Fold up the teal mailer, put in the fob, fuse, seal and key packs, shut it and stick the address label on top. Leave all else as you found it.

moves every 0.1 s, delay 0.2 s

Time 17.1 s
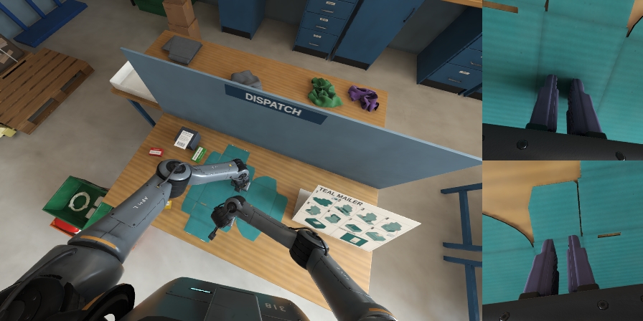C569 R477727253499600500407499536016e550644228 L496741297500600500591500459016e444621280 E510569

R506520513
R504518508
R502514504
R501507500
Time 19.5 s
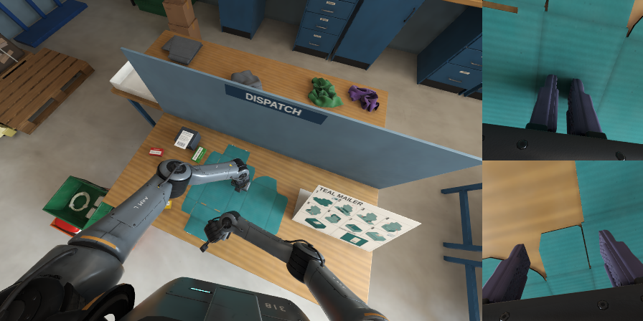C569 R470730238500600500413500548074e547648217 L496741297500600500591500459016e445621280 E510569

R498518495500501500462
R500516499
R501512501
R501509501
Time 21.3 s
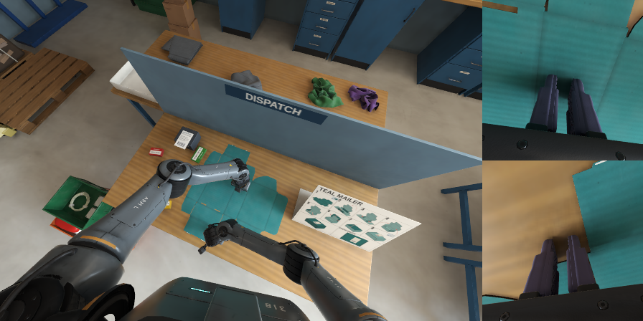C569 R467741235500600500416500554016e544648218 L496741297500600500591500459016e445621280 E510569

R503498504506500509500e526499510
R503497504508501511500
R503497504508501511500
R503497503507501510500 L499508498
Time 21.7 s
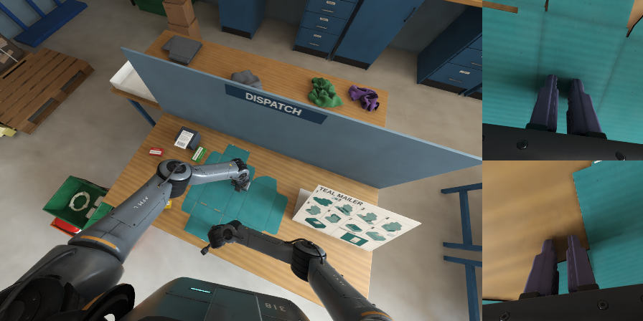C569 R468741236490599505416489553015e550647220 L497740297500600500591500459016e445620280 E510569

R503496503507498509500
R505492503504486506500
R506489503501476502500e512489520
R504492501500481500500
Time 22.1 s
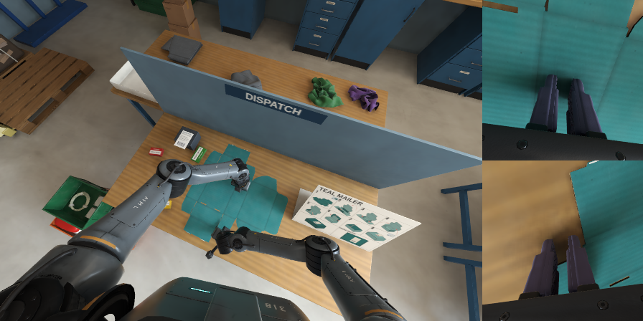C569 R468739236475596513417472547016e561646223 L497740297500600500591500459016e445620280 E510569

R501497499
R501500497500499500500
hold
hold
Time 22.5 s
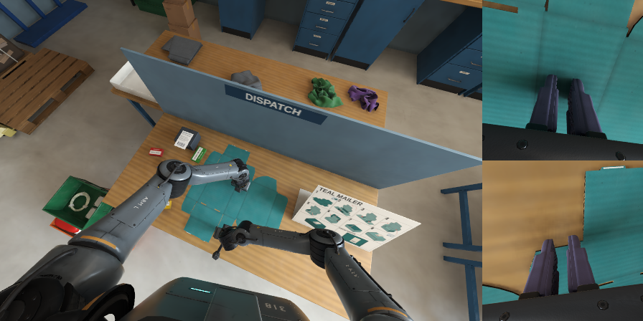C569 R469736237472596508409471528016e564643229 L496741297500600500591500459016e445621280 E510569

R497502496497507493500
R494504492494514485500
R491507491492517482500
R495510494492517483500e454509473
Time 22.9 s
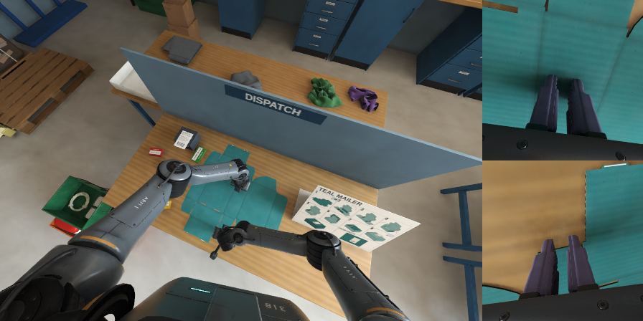C569 R469737236480598507409478536016e561644227 L496741297500600500591500459016e444621280 E510569

R499509496495510489500e471505481
R502508499498503496500
R504505505
R504501507500500500500
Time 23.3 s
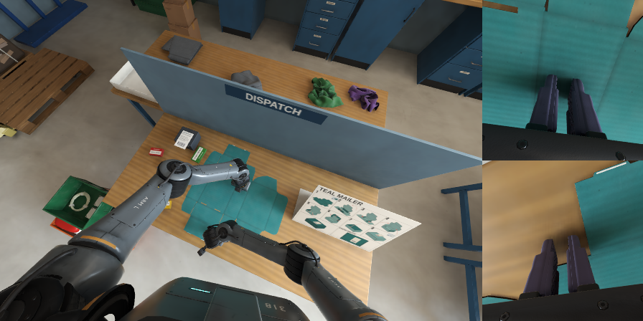C569 R467741234500600500415500553016e544648218 L497741297500600500591500459016e445621280 E510569

R503500505
hold
hold
R503500504
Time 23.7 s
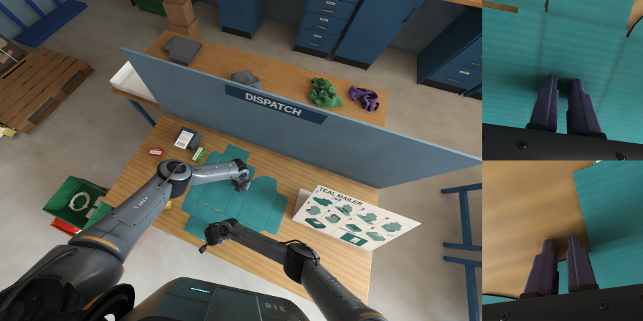C569 R468741236500600500415500553016e544648218 L497741297500600500591500459016e445621280 E510569

R505500506501500501500
R505499507505501506500
R505498507510501512500
R505496505511501516500
R504496504510501515500
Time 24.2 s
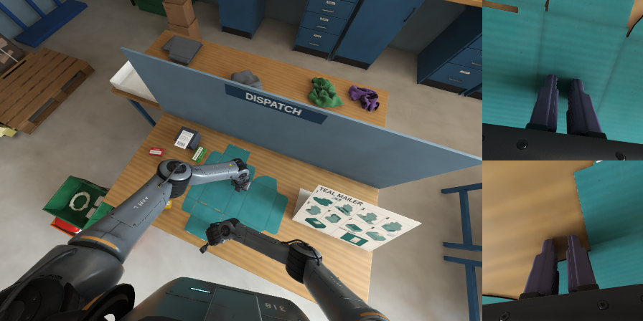C569 R468741236495600501415495553016e548648219 L497741298500600500591500459016e445620280 E510569

R504497504507501509500e522494511 L499508496500500500500
hold
hold
hold
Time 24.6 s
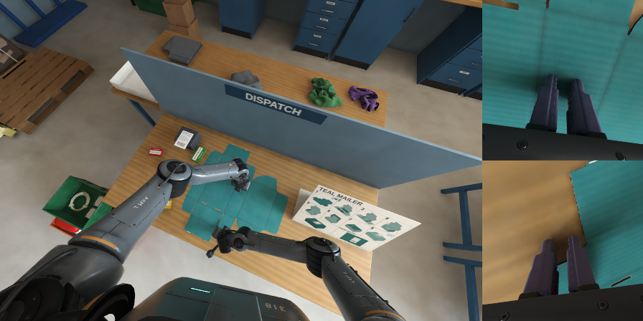C569 R468739237475596514419472551015e562646223 L497741298500600501591500459016e445621280 E510569

R505498505501493500500
R506495507501486500500
R506493506501484499500
R505491506501486498500
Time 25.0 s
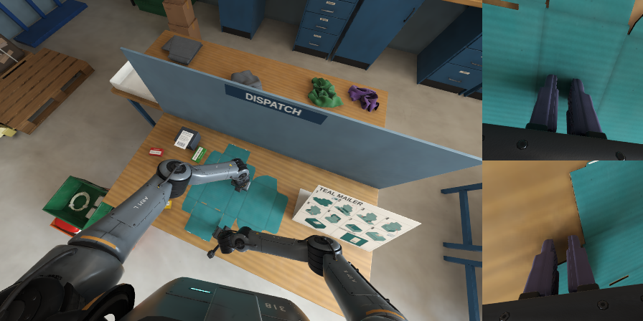C569 R469739237475596514418471549016e563645224 L497741298500600501591500459016e445621280 E510569

R505485508500491494500e496496510 L498508496
R506478512498497489500e486499506
R509477520498500485500
R512482527497501484500
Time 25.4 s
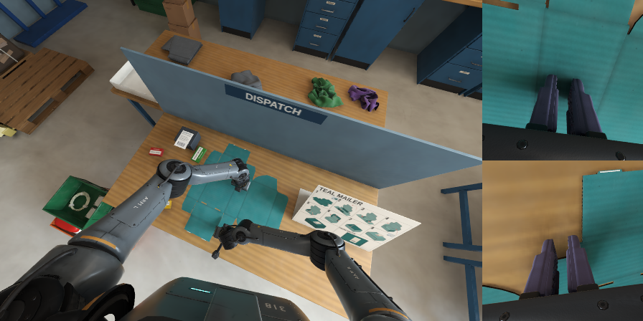C569 R470734237475597506408474529016e563644228 L497741298500600501591500459016e445620280 E510569

R516492537498504486500
R520502545499507489500e480498506
R518508541499507494500e491497508
R515511533499506498500e499495511
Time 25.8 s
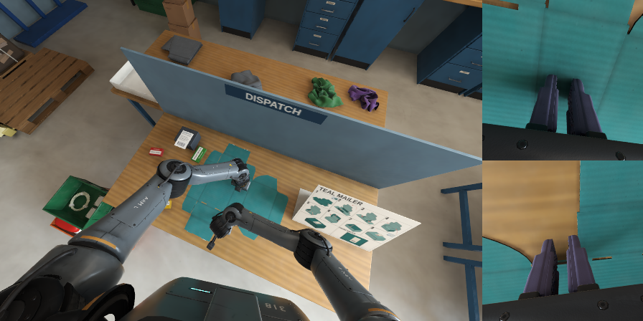C569 R474726247495600501406495533016e552644228 L497741298500600501591500459016e445621280 E510569

R513516527500504500500e502493513
R509520520
R506520512
R503518507501500500500
